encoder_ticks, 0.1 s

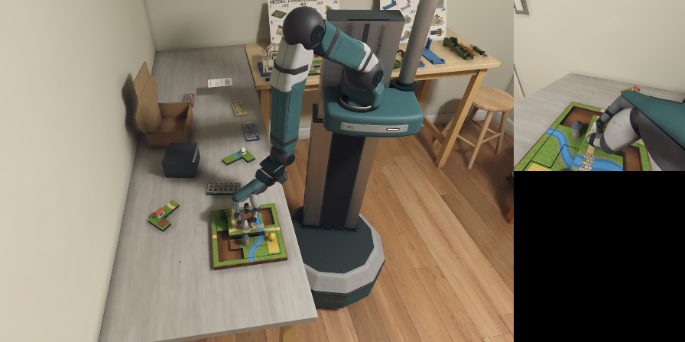R joints 45 48 129 -48 48, 442 -334 54, 58 5 -82, 15 -99 4, 3, tips 16 33 124, 16 58 126, 7 45 64. Torso joints 682. Base. Camera 1085 -210 863, -73 -10 -67, -11 99 -3
2562,2597,3517,1498,2594,3,16,33,124,16,58,126,7,45,64,682,0,0,2048

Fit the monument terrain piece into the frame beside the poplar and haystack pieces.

2562,2602,3516,1491,2590,0,17,45,120,17,46,121,7,44,64,682,0,0,2048
